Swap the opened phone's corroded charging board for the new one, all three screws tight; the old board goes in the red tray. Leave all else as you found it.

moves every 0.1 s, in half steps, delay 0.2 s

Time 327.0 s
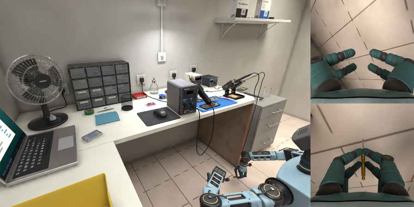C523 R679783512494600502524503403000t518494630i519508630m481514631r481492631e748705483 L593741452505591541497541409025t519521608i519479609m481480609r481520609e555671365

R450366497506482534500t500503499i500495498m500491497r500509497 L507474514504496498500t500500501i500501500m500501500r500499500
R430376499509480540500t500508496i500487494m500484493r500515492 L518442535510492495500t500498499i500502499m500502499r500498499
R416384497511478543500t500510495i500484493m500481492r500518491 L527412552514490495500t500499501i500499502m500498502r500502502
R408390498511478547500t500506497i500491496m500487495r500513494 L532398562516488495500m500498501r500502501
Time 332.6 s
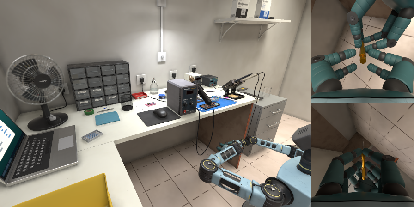C523 R632708506407535493530567432000t518493630i519508629m481515631r481492631e754700483 L627707498501571571574547451022t519519609i519481609m481481609r481519609e566666412

Rt500510495i500486493m500482492r500517491
Rt500502500i500497499m500492497r500507497
Rt500498501i500501501m500496499r500503499
Ri500502501
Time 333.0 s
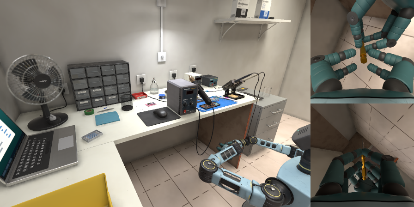C523 R632708506407535493530567432000t518495629i519506628m481514630r481493630e754700483 L627707498501571571574547451022t519519609i519481609m481481609r481519609e566666412

Ri500501500m500496499
Rt500503499i500496498m500491497r500508497 Lt500495500i500505500m500505500r500495500
Rt500508496i500488494m500484493r500515492
Rt500510495i500485492m500481491r500518490 Lt500495500i500505500
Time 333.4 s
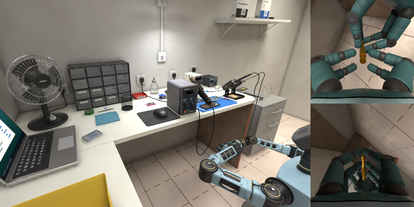C523 R632708506407535493530567432000t518493630i519508629m481514631r481492631e754700483 L627707498501571571574547451020t519518609i519481609m481481609r481519609e566666412

Rt500506497i500491495m500486494r500513493 Lt500495500i500505500m500505500r500495500
Rt500499501i500501501m500497499r500503499 Lt500495500i500505500m500505500r500495500
Ri500502501 Lt500501500i500505500m500505500r500495500
Rt500499501 Li500500499m500505500r500495500
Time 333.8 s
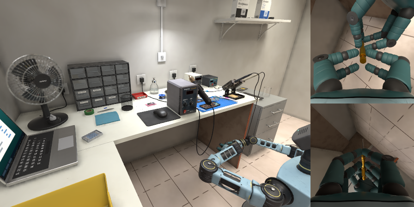C523 R632708506407535493530567432000t518494629i519507629m481514630r481492630e754700483 L627707498501571571574547451009t519512610i519487610m481487609r481513609e566666412

Lt500502499i500500499m500505500r500495500
Rt500505498i500492497m500488496r500511495 Lm500505500r500495500
Rt500510495i500485493m500481492r500518491 Li500501499m500501500r500499500
Ri500485492m500481491 Lt500497499i500504498m500501498r500499498
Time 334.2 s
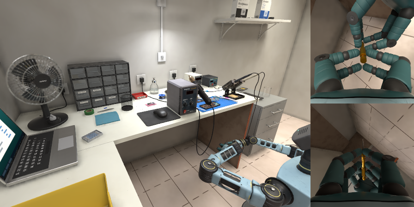C523 R632708506407535493530567432000t518493630i519508629m481514631r481492631e754700483 L627707498501571571574547451010t519514609i519488609m481492609r481508609e566666412

Rt500502499i500496498m500491497r500508496 Lt500496498i500507496m500504496r500496496
Rt500498501i500502501m500497499r500503499 Lt500495497i500508495m500506495r500494495
Lm500505496r500495496
Ri500501500 Lt500495497m500505497r500495497
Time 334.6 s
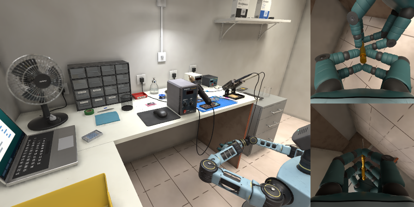C523 R632708506407535493530567432000t518494630i519507629m481514631r481492631e754700483 L627707498501571571574547451007t519513609i519490609m481494607r481506607e566666412

Rt500503499i500496498m500492497r500507497 Li500507496
Rt500508496i500489494m500485493r500514493
Rt500510494i500485492m500481491r500518490
Rt500506497i500491496m500486494r500513494
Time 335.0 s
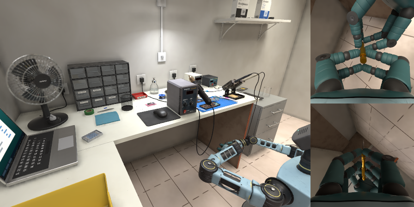C523 R632708506407535493530567432000t518494630i519507629m481514631r481493630e754700483 L627707498501571571574547451006t519512608i519490609m481494607r481506607e566666412

Rt500498501i500501501m500496499r500503499
hold
Rm500496499
hold
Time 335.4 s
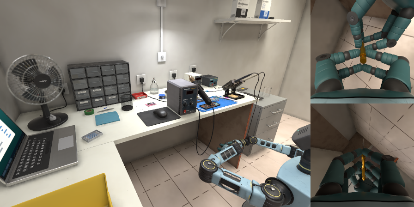C523 R632708506407535493530567432000t518493630i519507629m481515631r481492631e754700483 L627707498501571571574547451006t519512608i519490609m481494608r481506608e566666412

Rt500505497i500493496m500488495r500511495
Rt500509495i500487493m500482492r500517491
Rt500506496i500490494m500485493r500513493
Rt500496500i500502499m500494497r500502497
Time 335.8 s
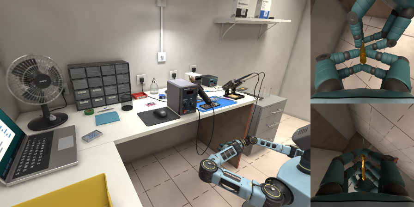C523 R632708506407535493530567432000t518494629i519507629m481514631r481493630e754700483 L627707498501571571574547451006t519512608i519490609m481494608r481506608e566666412

Rt500486502i500513502m500503500r500490500
Rt500484503i500517503m500506501r500487501
Ri500514503m500507501r500487502
Rt500494501i500507502m500506501r500492501
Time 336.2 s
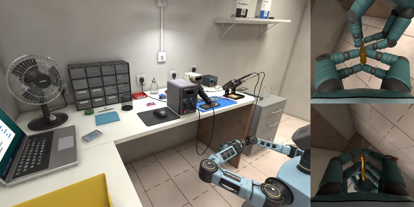C523 R632708506407535493530567432015t518484630i519514630m481516631r481487630e754700483 L627707498501571571574547451006t519512608i519490609m481494608r481506608e566666412

Rt500499500m500503500r500497500
Rm500501500
Rm500499500
Ri500499500m500499500
R500500498t500501500
R502502496
R502502494
R502502496i500499500
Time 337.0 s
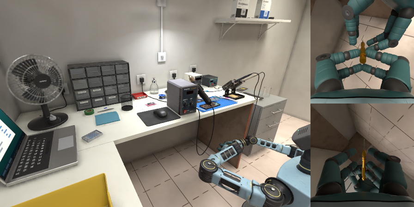C523 R632708506407535493530567432026t518479631i519521631m481520631r481480631e754700483 L627707498501571571574547451006t519512608i519490609m481494608r481506608e566666412

hold
hold
hold
R498506506
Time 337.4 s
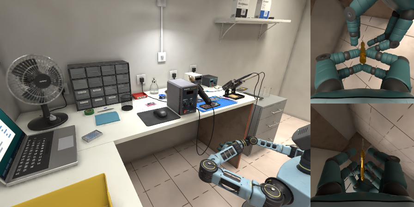C523 R632708505407535493530567432025t518479631i519520631m481520631r481480631e755701483 L627707498501571571574547451006t519512608i519490609m481494608r481506608e566666412

R497514512502500500500
R493518516e477540485
R497520520e466566472
R499518518e470562470 Le500492500
hold
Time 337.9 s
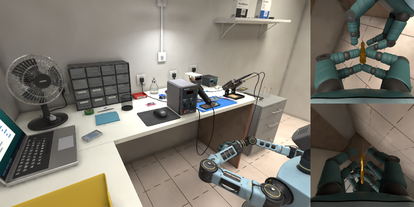C523 R631710507407535493530567433025t518479631i519520631m481520631r481480631e752705481 L627707498501571571574547451006t519512608i519490609m481494608r481506608e566666412

R500506506
hold
hold
hold
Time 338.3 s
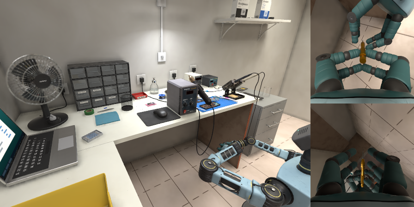C523 R632712509407535494530567432025t518479631i519520631m481520631r481480631e749710479 L627707498501571571574547451006t519512608i519490609m481494608r481506608e566665412

L500496496
L500492494
L499490490
L499490490
hold
L500494496
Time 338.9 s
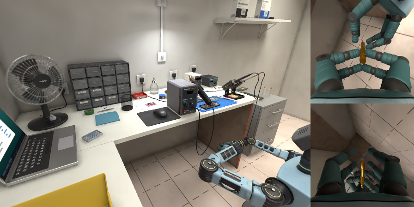C523 R632712509407535494530567432025t518479631i519520631m481520631r481480631e750710479 L626706497501571571574547451006t519512608i519490609m481494608r481506608e566664411

hold
hold
hold
Rt500505500i500494500m500495500r500504501
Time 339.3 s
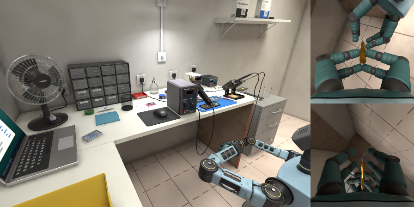C523 R632712509407535494530567432025t518479631i519520631m481520631r481480631e750710479 L626705497501571571574547451006t519512608i519490609m481494608r481506608e565664411

hold
Rt500505500i500494500m500495500r500504500
Rt500505500i500494500m500495500r500506500
Rt500505500i500494500m500495500r500506500
Rt500505500i500494500m500495500
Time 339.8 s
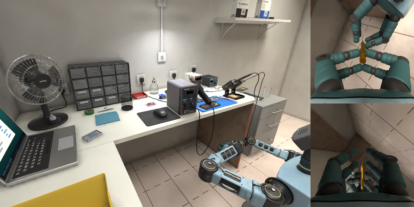C523 R632712509407535494530567432015t518484631i519515631m481516631r481483631e750710479 L626705497501571571574547451006t519512608i519490609m481494608r481506608e565664411

Rt500505500i500494500m500495500r500506500
Rt500505500i500494500m500495500r500506500
Rt500505500m500499500r500501500
Rt500501499i500497498m500496498r500504498
